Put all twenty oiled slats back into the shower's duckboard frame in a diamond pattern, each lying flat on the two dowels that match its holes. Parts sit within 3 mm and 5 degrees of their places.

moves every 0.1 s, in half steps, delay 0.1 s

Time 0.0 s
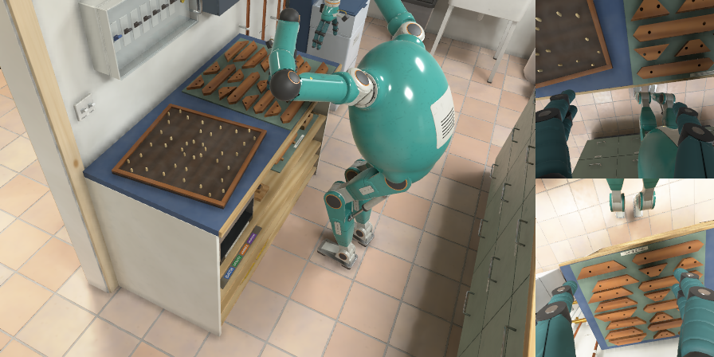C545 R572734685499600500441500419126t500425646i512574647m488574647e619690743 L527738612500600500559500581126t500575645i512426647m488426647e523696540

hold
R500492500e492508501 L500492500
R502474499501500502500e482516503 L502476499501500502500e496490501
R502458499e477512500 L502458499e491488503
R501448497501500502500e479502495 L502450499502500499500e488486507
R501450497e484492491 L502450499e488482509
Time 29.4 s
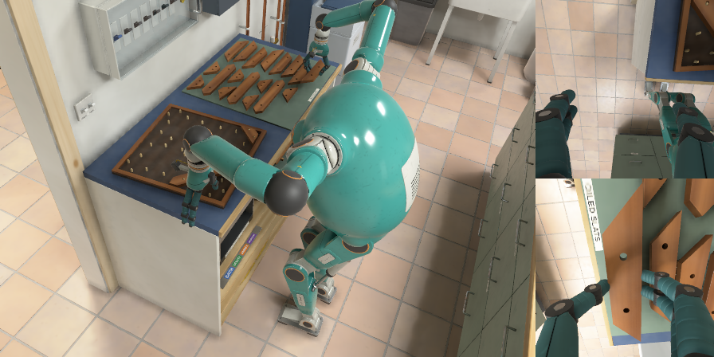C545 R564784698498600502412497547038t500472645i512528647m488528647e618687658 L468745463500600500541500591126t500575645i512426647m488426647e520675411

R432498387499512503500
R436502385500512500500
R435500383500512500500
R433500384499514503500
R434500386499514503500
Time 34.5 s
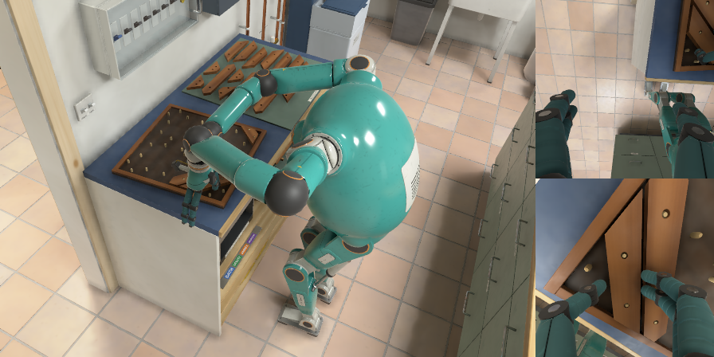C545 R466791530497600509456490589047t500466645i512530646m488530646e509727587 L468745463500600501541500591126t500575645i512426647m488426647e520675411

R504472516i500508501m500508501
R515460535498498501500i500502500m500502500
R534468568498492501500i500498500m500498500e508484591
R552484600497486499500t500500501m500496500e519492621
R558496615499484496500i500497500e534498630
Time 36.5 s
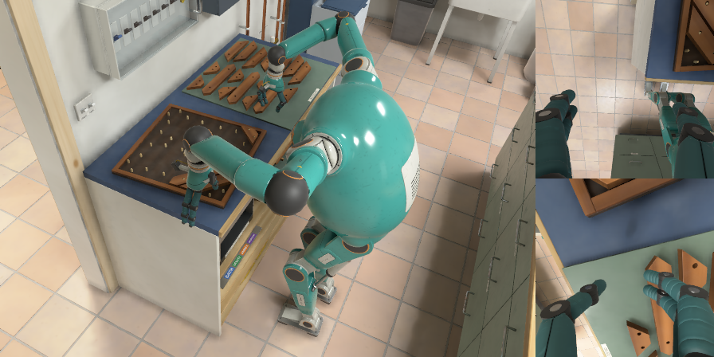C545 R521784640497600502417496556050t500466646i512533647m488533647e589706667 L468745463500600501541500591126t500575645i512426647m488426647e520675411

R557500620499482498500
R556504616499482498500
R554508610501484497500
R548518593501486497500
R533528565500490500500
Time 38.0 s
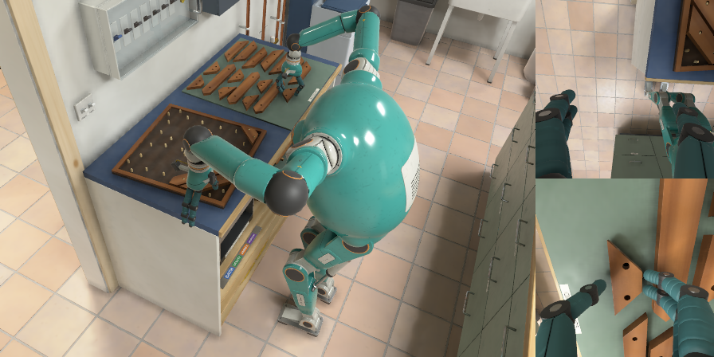C545 R538793674499600501409498542050t500466646i512533647m488533647e605700665 L468745463500600501541500591126t500575645i512426647m488426647e520675411

R504510499
R501506497
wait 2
R500500500
Rt500505500i500496500m500495500
Ri500490500m500494500
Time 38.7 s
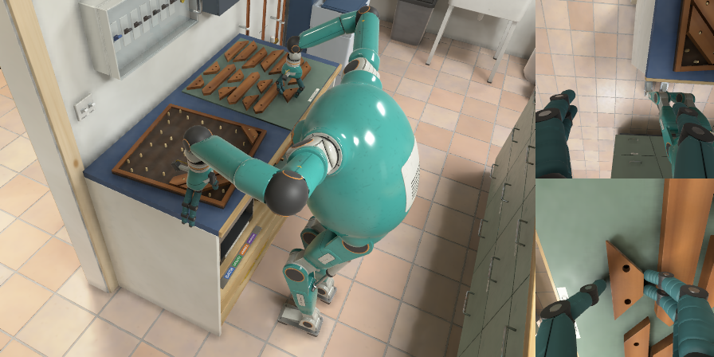C545 R538795674499600501409498542050t500466646i512533647m488533647e605701665 L468745463500600501541500591126t500575645i512426647m488426647e520675411

R500502500t500506500i500495500
Rt500506500i500495500m500494500
Rt500502499i500499499m500499499
Rt500509497i500493498m500493498
Rt500516495i500487497m500488497
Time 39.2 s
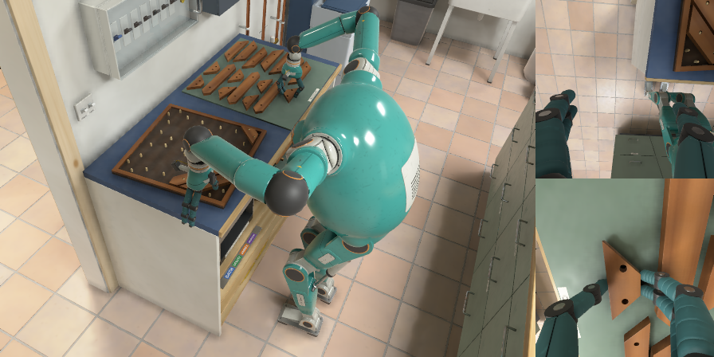C545 R538795674499600501409498542041t500470646i512528647m488528647e605701665 L468745463500600501541500591126t500575645i512426647m488426647e520675411

Rt500521493i500484496m500484496
hold
hold
Rt500520494
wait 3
R500496500
R499476498
R495452491500498500500
R476442460499482498500
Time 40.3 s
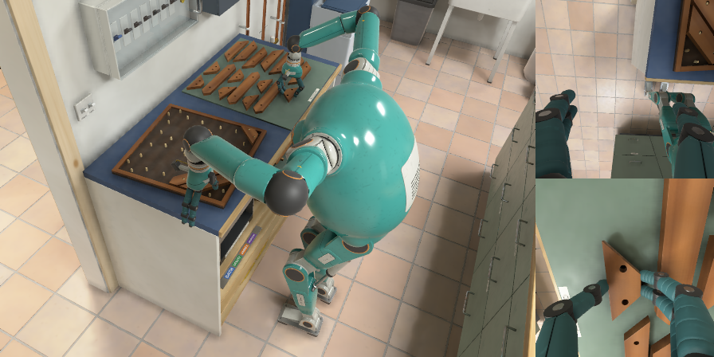C545 R538791674499600501409498542038t500471645i512527646m488527647e606698664 L468745463500600501541500591126t500575645i512426647m488426647e520675411

R456448427499464498500e480494503
R442470402499454498500e455514510
R436488391499450498500e438528510
R435500388497450497500e419540513
R435500388497450499500e411542507
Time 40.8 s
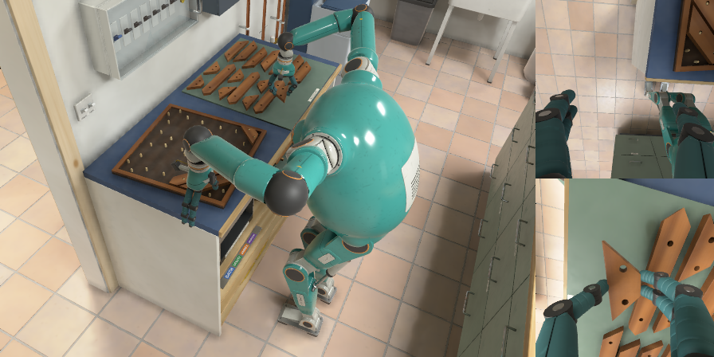C545 R525782651500600501400500507038t500471645i512527646m488527647e593703667 L468745463500600500541500591126t500575645i512426647m488426647e520675411

R435500388499450498500e397542500
R434500386499448498500
R434502386499448498500
R432500387500450500500
R435500388500450500500
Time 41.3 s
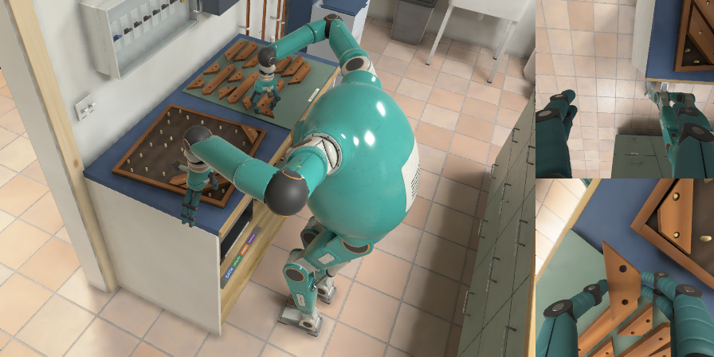C545 R507782620501600501408502460038t500471645i512527646m488527647e563714663 L468745463500600500541500591126t500575645i512426647m488426647e520675411

R437500387499450498500e380522442
R435500388499450498500e385514432
R432500387500450500500e390512422
R434500386500450500500
R435500388502448499500
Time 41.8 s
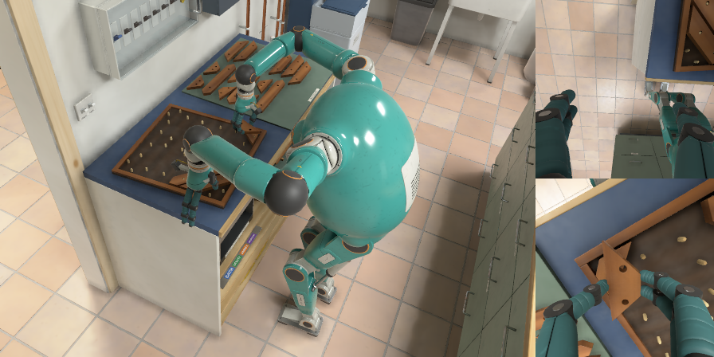C545 R490783590502600502437503423038t500471645i512527646m488527647e532719644 L468745463500600500541500591126t500575645i512426647m488426647e520675411

R435500388502448499500
R434500386501450502500
R434500386501450502500
R435500388501450502500e446492379
R438500391501452502500e457490377
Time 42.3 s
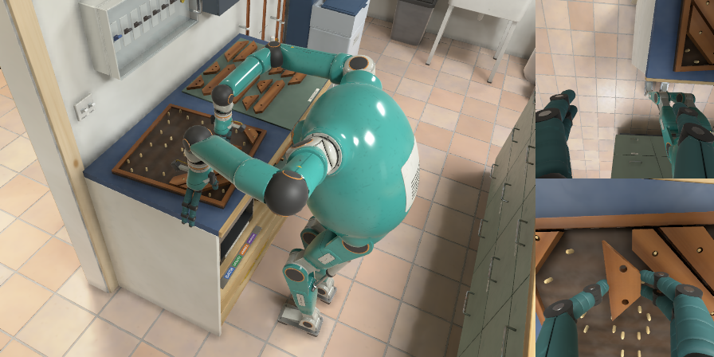C545 R472783559502600505480506402038t500471645i512527646m488527647e513720614 L468745463500600500541500591126t500575645i512426647m488426647e520675411

R443502399501456502500e469494381
R455508421500466500500
R467506446499478503500
R481506473499488503500
hold
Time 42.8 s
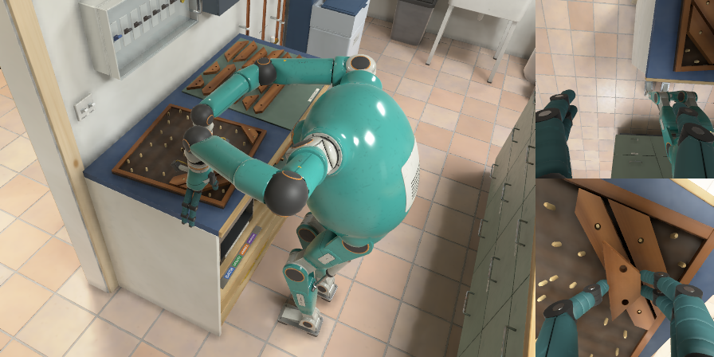C545 R460784538500600506511506401038t500471645i512527646m488527647e508720591 L468745463500600500541500591126t500575645i512426647m488426647e520675411

hold
hold
B500498504
B499493514
B498485529
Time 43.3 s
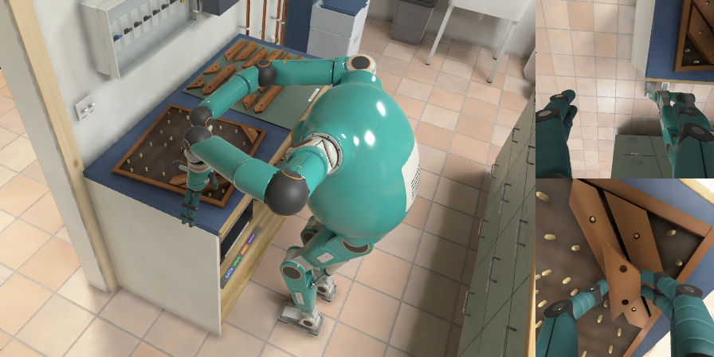C545 R460784537500600506513506401038t500471645i512527646m488527647e508720591 L468745462500600501541500591126t500575645i512426647m488426647e522675411

B498477543
B498472554
B497469560
B497468561
B498470558
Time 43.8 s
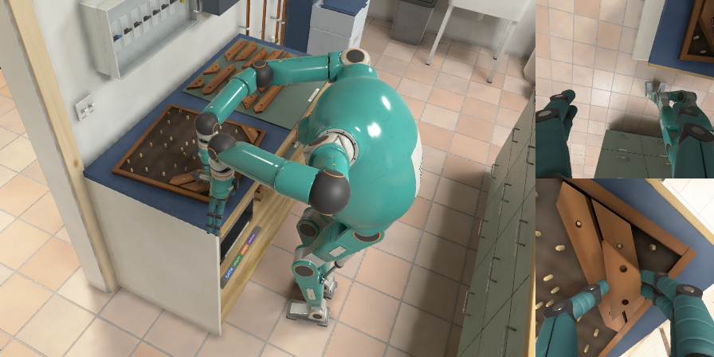C545 R466784527498600506530506405038t500471645i512527646m488527647e503720589 L488745456499600501523500597126t500575645i512426647m488426647e553675415

B498474550
B498480539
B499488524
B500495510
hold
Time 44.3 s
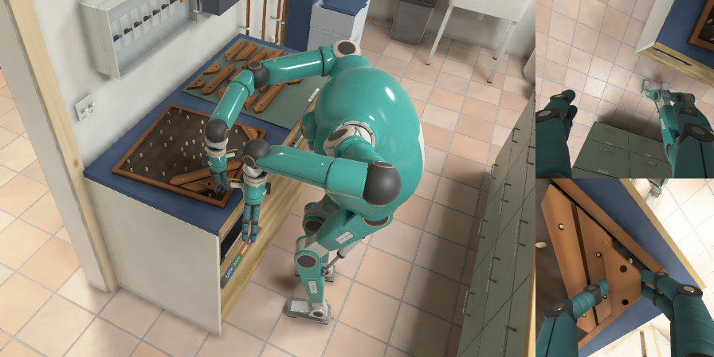C545 R472784521497600505544506410038t500471645i512527646m488527647e500720587 L505745453499600500509500600126t500575645i512426647m488426647e571675421

hold
hold
hold
hold
hold
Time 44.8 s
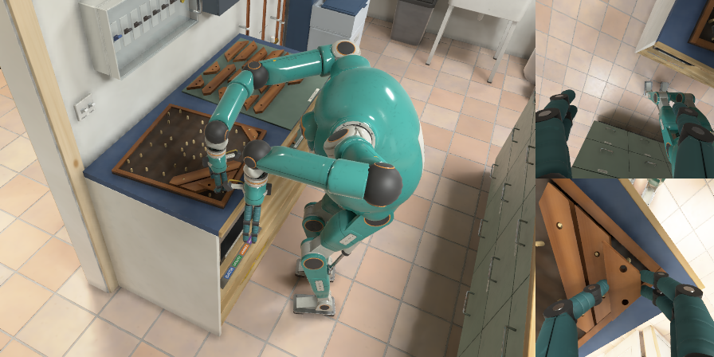C545 R472784520498600505544506410038t500471645i512527646m488527647e500720587 L504745453499600500509500600126t500575645i512426647m488426647e571675421

R500504494
R500508489
R503514490500498500500
R500520496
R500514500
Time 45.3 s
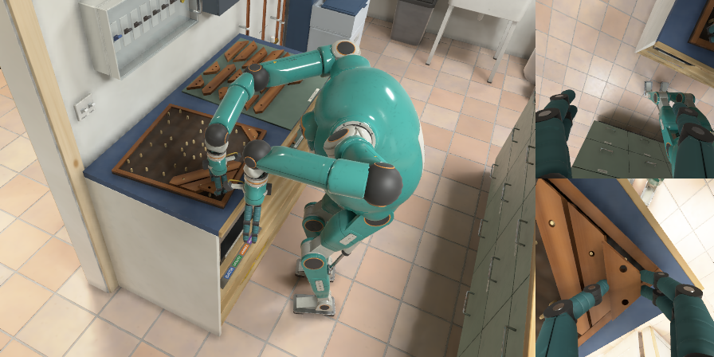C545 R472787519498600506545506411038t500471645i512527646m488527647e501721585 L505745453499600500509500600126t500575645i512426647m488426647e571675421

R500506500
R500500500
hold
R500500500
R500504500i500484495m500485495
R500510500500502500500
R502512499
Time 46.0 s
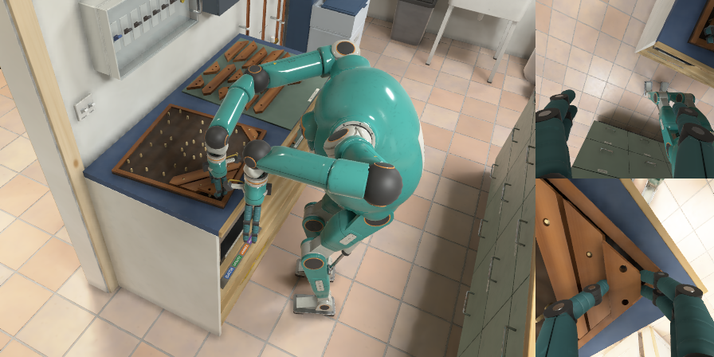C545 R472789519498600506544506411038t500471645i512527646m488527646e501722585 L504745453499600500509500600126t500575645i512426647m488426647e571675421

R502510499
R500508500
R500508500
R500506500
hold
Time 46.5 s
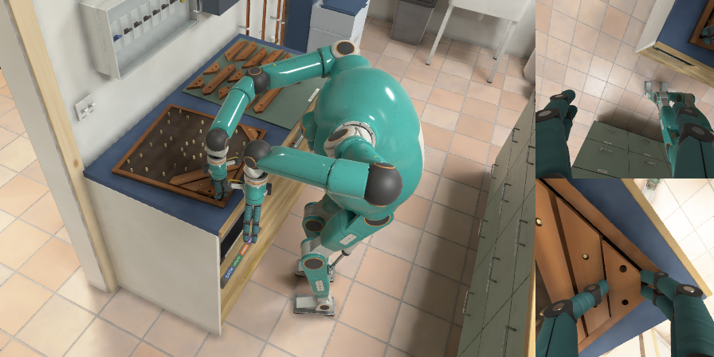C545 R472790519497600506544506410038t500471645i512527646m488527646e502723585 L505745453499600500509500600126t500575645i512426647m488426647e571675421

hold
R500500500
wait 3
Rt500515496i500488497m500489497
Rt500505499i500496499m500496499
Rt500499500i500501500m500501500
Rt500498500i500502500m500502500
Rt500497500i500503500m500503500
Rt500497500i500503500m500503500
Rt500497500
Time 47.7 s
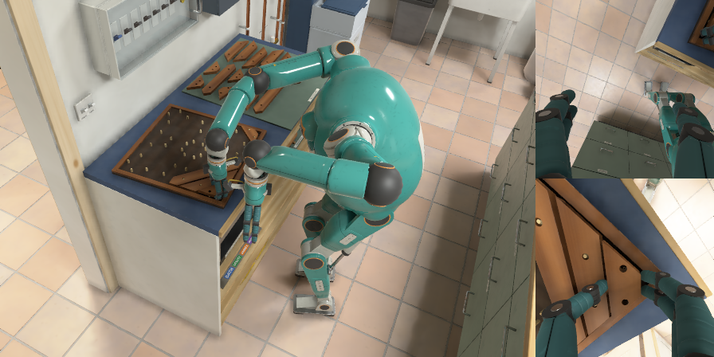C545 R472790519498600506544506410044t500468645i512530646m488530646e502723585 L504745453499600500509500600126t500575645i512426647m488426647e571675421

hold
R501496502
R501480508i500502500m500502500
R504464522500504500500
R512468560500516500500
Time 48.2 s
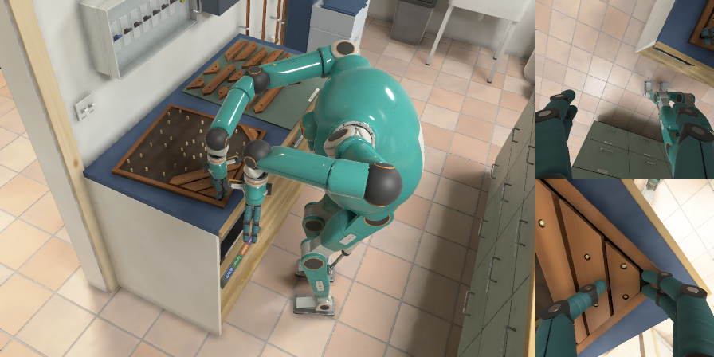C545 R473788520497600505544506410048t500466645i512532646m488532646e500721588 L504745453499600500509500600126t500575645i512426647m488426647e571675421

R522482599499530498500
R526492622499540498500e486498633
R527498631499544498500e498498637
R528500633499544498500e510500635
R527502631499544498500
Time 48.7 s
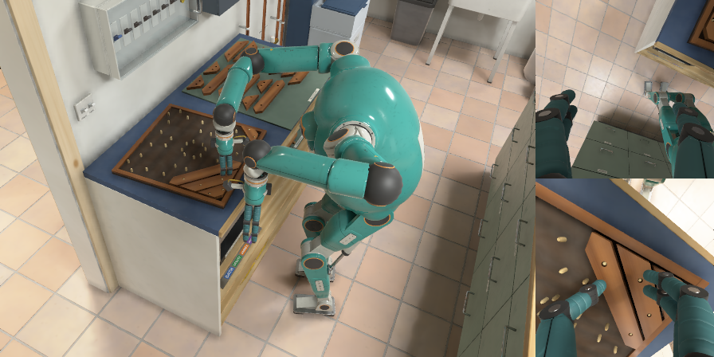C545 R478784548499600505514505401049t500466645i512533646m488533646e498721622 L504745453499600501509500600126t500575645i512426647m488426647e571675421

R527502631499544498500
R527500631499544498500
R527500631499544498500
R529500630499544498500
R530500627500542500500e575478609
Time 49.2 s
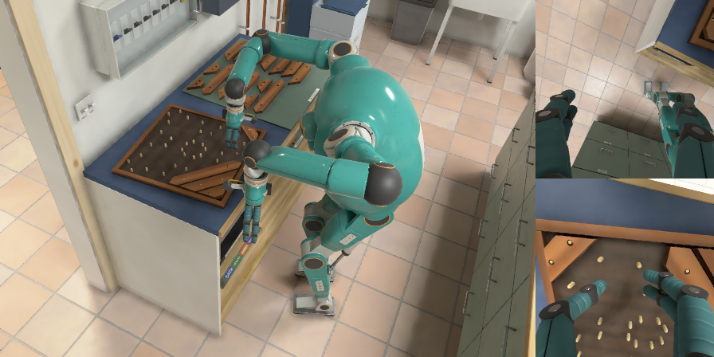C545 R486784583501600503473503404049t500466645i512533646m488533646e512720656 L504745453499600501509499600126t500575645i512426647m488426647e571675421

R532500627502542499500e583472602
R534500626499544498500e595470595
R537500627499544498500e605466587
R539500627500542500500e608460573
R542502625500542500500e612456561
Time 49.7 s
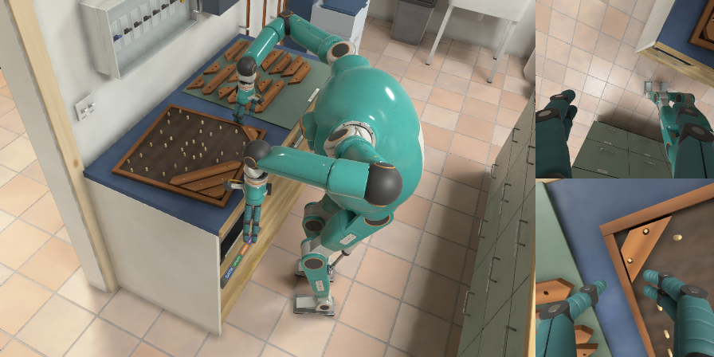C545 R495784618502600501437502422049t500466645i512533646m488533646e538711680 L504745453499600500509500600126t500575645i512426647m488426647e571675421

R545500622500544500500e617448550
R549498620500544500500
R554500621500542500500
R557500620501542502500
R560500616501544502500
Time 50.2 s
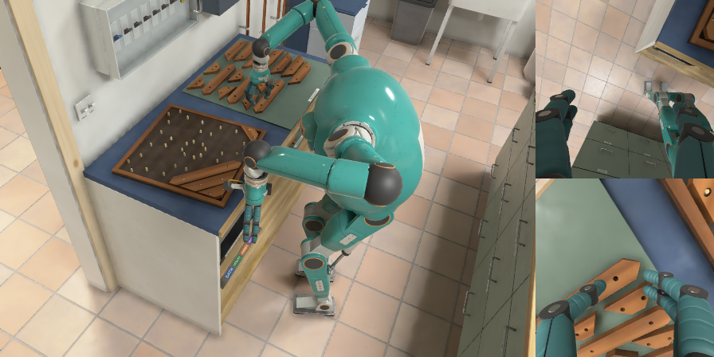C545 R508784651501600500412501453049t500466645i512533646m488533646e569696688 L505745453499600501509500600126t500575645i512426647m488426647e571675421

R563498613500544500500
R569498611500542500500
R575500609501544502500
R578500606501544502500e564458476
R580498605501542502500
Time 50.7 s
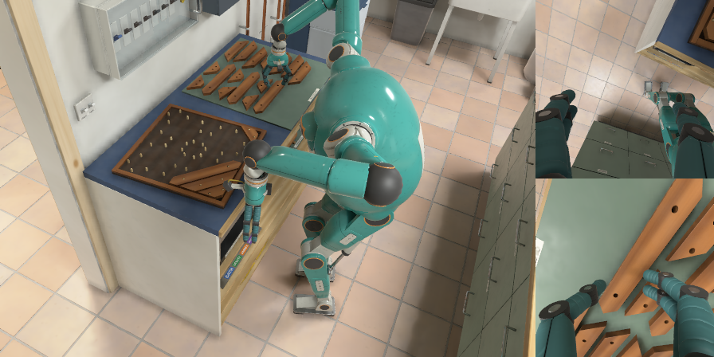C545 R527784681500600500400499492049t500466645i512533646m488533646e589681683 L504745453499600500509500600126t500575645i512426647m488426647e571675421

R580500605501542502500
R581502604502544499500
R577506597502542499500
R570514589500538500500
R550526567501528502500
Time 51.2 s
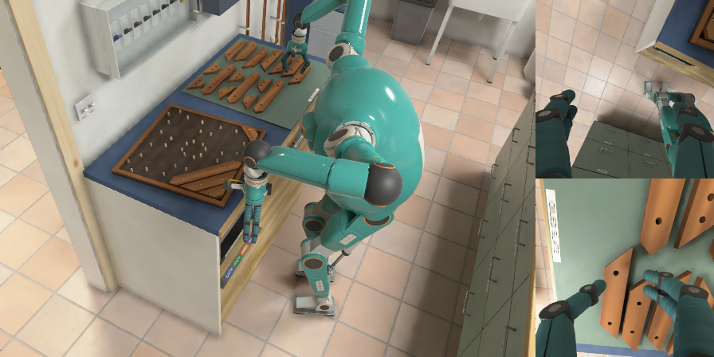C545 R548785708498600500405499531049t500466645i512533646m488533646e597677679 L504745453499600500509500600126t500575645i512426647m488426647e571675421

R530532540502518499500
R513522519502508499500
hold
hold
hold
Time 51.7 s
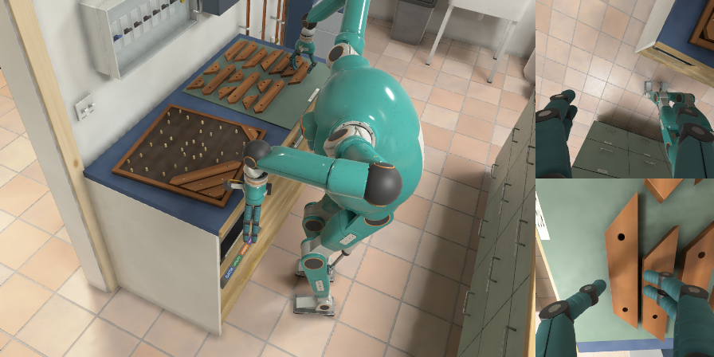C545 R554790716498600501409498542049t500466645i512533646m488533646e595679681 L504745453499600500509500600126t500575645i512426647m488426647e571675421

R507502495
R514504491
R510510492
R503514497
R500512500
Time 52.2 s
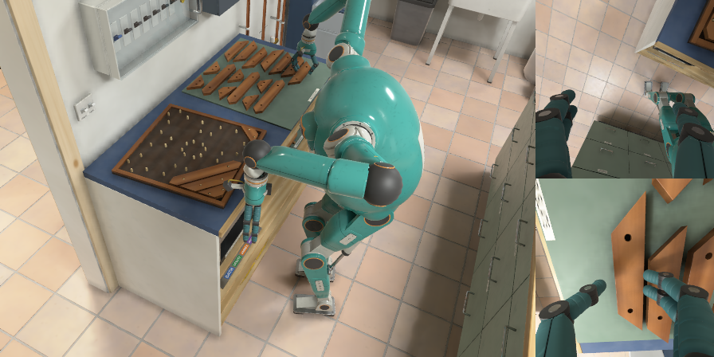C545 R556791714498600501409498542049t500466645i512533646m488533646e595678681 L505745453499600500509500600126t500575645i512426647m488426647e571675421

hold
hold
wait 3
R501502497
R505502496
R507500497
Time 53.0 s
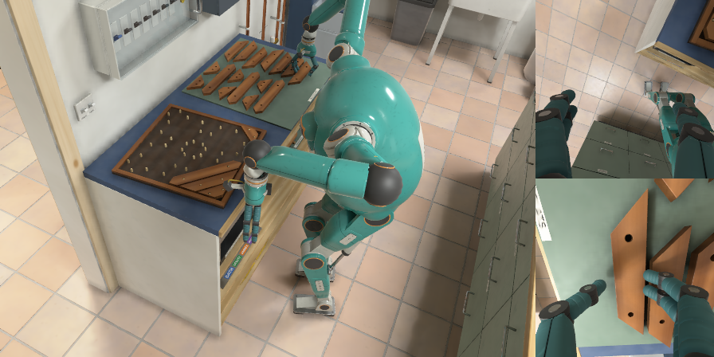C545 R556792714498600501409498542050t500466645i512533646m488533646e595679681 L504745453499600500509500600126t500575645i512426647m488426647e571675421

R509500497
R509502497
R509502497
R509502497
R509502495i500500501
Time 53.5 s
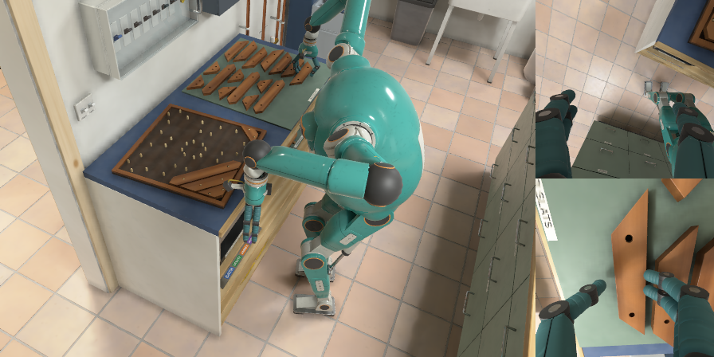C545 R558792714498600501409498542050t500466645i512533646m488533646e596678680 L504745453499600500509500600126t500575645i512426647m488426647e571675421

R507502495499500498500m500499501
hold
R502502499i500499500
Ri500498500
Rm500498500
R497504503
R488504507499498498500
